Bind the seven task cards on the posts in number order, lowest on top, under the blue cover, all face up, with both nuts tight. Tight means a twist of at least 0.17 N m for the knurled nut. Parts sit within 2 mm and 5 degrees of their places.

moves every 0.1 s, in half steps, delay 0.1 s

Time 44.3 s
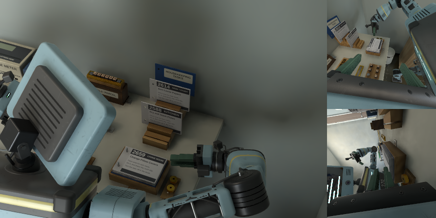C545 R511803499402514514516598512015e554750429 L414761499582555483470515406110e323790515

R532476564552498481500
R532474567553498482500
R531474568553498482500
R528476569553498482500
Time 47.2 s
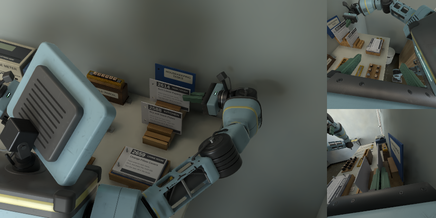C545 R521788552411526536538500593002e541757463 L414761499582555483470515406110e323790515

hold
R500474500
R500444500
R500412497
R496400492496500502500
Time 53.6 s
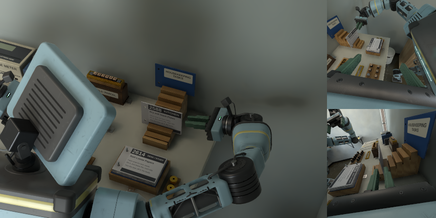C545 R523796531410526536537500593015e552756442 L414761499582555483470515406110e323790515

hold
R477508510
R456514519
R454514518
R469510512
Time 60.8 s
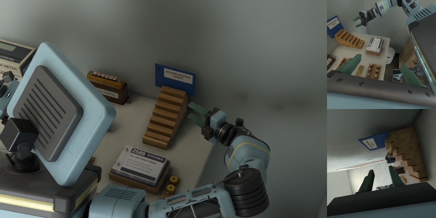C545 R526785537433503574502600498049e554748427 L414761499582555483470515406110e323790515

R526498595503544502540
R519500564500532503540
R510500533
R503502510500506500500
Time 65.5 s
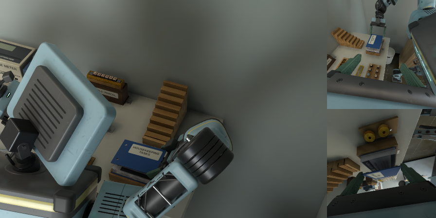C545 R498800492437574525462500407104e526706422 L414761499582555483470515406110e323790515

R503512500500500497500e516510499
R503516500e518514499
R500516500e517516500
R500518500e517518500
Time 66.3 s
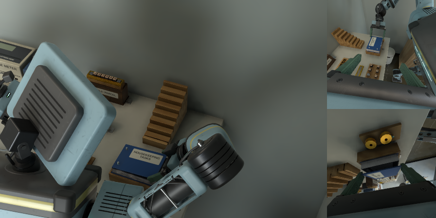C545 R499806491438574525462500407104e532711422 L414761499582555483470515406110e323790515

hold
R500500500500500500510
hold
hold
hold
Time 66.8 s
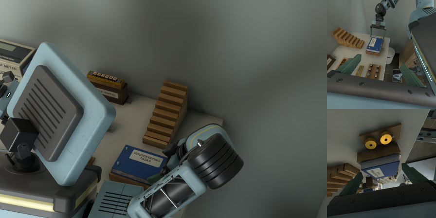C545 R498806491438574525462500407110e532711422 L414761499582555483470515406110e323790515

R500484500e500498487
R500456500e498496466
R500452500e496496465
R500476500
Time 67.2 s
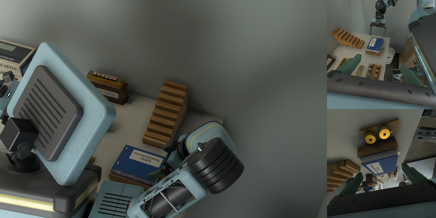C545 R498799491438574526462501407110e531710416 L414761499582555483470515406110e323791515

R500496500
R500500500
hold
R502500497501490496460e504504501
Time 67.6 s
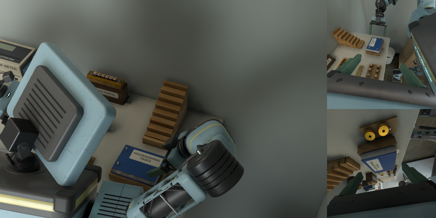C545 R499798492438574525462500407110e531710416 L414761499582555483470514406110e323790515

R507502490502472487460e510510503
R513506482504454475460e515514506
R519506474502434464460e520518510
R523508472504422458460e526528512
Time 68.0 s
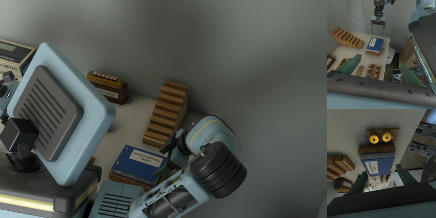C545 R500799489444582511488506401073e533712416 L414761499582555483470515406110e323790515

R528508473508420456469e526530512
R528510476510418460500e509510514
R524514478512416464500e504504515
R519520482514414471500e515520506
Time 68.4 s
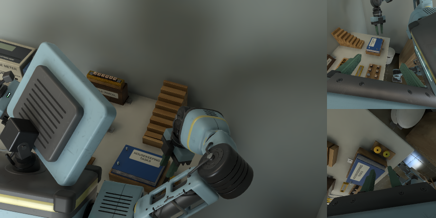C545 R506800483473596491550505413035e537716419 L414761499582555483470515406110e323790515

R515524486518412479500e521526498
R511530488518410486500
R506532489518412489500
R503528492516424492500
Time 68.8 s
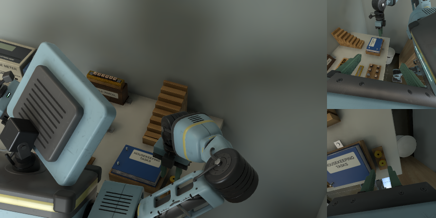C545 R509807480496600494596502472035e542723419 L414761499582555483470515406110e323790515

R502520494512444494500
R502512497508466496500
R501504498503486500500
hold
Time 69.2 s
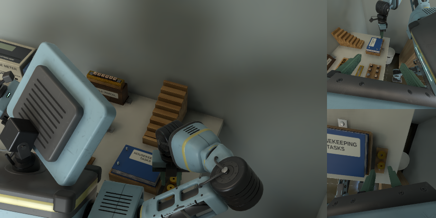C545 R509810479500600500600500501035e545726417 L414761499582555483470515406110e323790515

hold
R500518503
R498534506
R499540504500500500500
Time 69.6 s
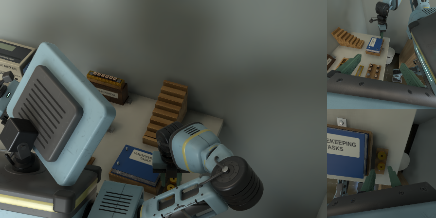C545 R509812480500600500600500501035e545726418 L414761499582555483470515406110e323790515

R500538503
R500524500
hold
hold
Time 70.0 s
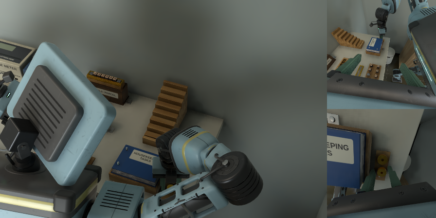C545 R509819480500600500600500501035e545728422 L414761499582555483470515406110e323790515

R500500500500500500465
R500500500
hold
hold
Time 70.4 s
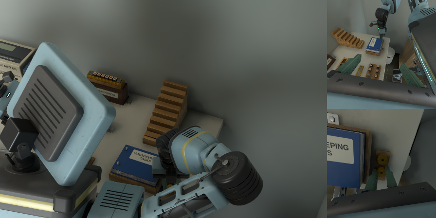C545 R509819480500600500600500501022e545728422 L414761499582555483470515406110e323790515

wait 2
R500476500500498500500
R500452500500490500500
R497440500500456500500
R493440502500420500500
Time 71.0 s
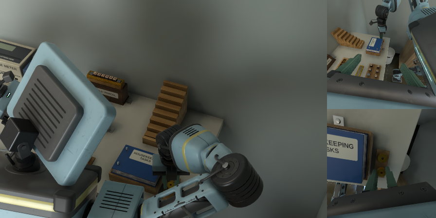C545 R509812480500600500600500509022e545727418 L414761499582555483470515406110e323790515

R491446506499404502500
R486456512499398502500
R478470519499396502500
R471480526499396502500
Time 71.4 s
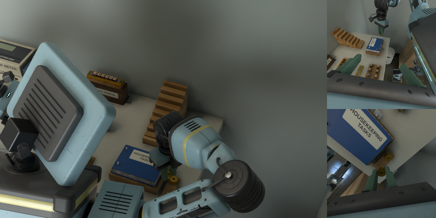C545 R506801482500600500568500573022e546728419 L414761499582555483470515406110e323790515

R463488532499396502500
R460496537502398501500
R458498539500398503500
R457498538500396503500
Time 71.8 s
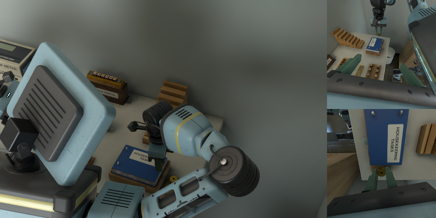C545 R499799488501600500507500600022e544726428 L414761499582555483470515406110e323790515

R457498538500396503500
R458500539502396501500
R460502537500398500500
R458502536499398502500
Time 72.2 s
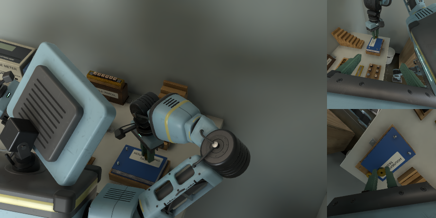C545 R490799497500600500434500575022e540726440 L414761499582555483470515406110e323790515

R457504538499396502500
R460508537500396503500
R461510536500400503500
R462510534500406500500e488536553
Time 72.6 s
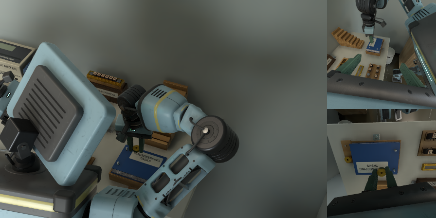C545 R479800506500600500400500498022e533728455 L414761499582555483470515406110e323790515

R468508526500426500500e495544546
R480506517500450500500e503542532
R491500508502474501500e504524515
R498500503
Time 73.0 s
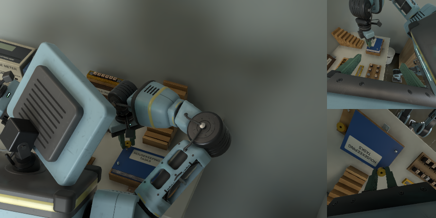C545 R474801511500600500412500453022e533735462 L414761499582555483470514406110e323790515

R500500500500498500500
hold
hold
R501506496500490500500
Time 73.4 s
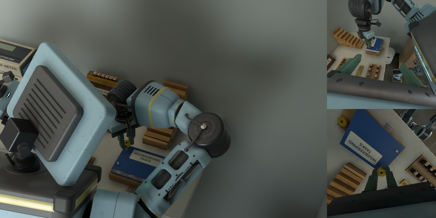C545 R473801511500600500414500449022e533736463 L414761499582555483470515406110e323790515

R500512493500480500500
R500514497500486500500
R499510502
R499508502500498500500
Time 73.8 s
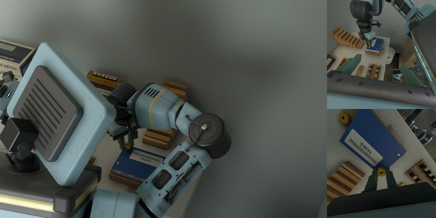C545 R473803510500600500419500441022e533737463 L414761499582555483470515406110e323790515

R500508500
R501508498
R501508498
hold
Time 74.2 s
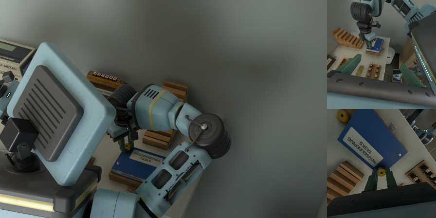C545 R473805510500600500420500441022e533738463 L414761499582555483470515406110e323790515

hold
R501502498498550499500
R501502498498600499500e494486498
R501502498498618499500
